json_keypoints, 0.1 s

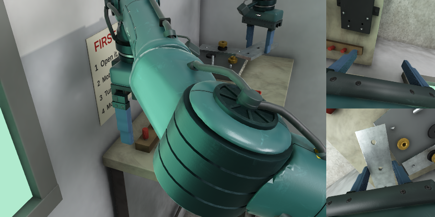R 411 -497 942, -1 0 -100, 93 -36 -1, 55. L 521 81 1000, 0 0 -100, 0 100 0, 110. Base. Camera 284 493 1317, 37 -76 -53, -91 -41 -3
{"right": {"points": [412.1, -497.2, 1062.2, 376.4, -483.5, 942.5, 446.2, -510.1, 941.9]}, "left": {"points": [521.2, 81.4, 1119.7, 521.1, 146.5, 999.8, 521.2, 16.5, 999.7]}, "base": [0.0, 0.0, 0.000]}

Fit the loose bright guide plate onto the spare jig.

{"right": {"points": [433.7, -488.1, 1068.2, 407.6, -469.2, 948.2, 459.8, -507.5, 948.3]}, "left": {"points": [520.9, 82.0, 1119.9, 520.9, 146.9, 999.9, 521.0, 16.9, 999.9]}, "base": [-0.2, -0.1, 0.000]}
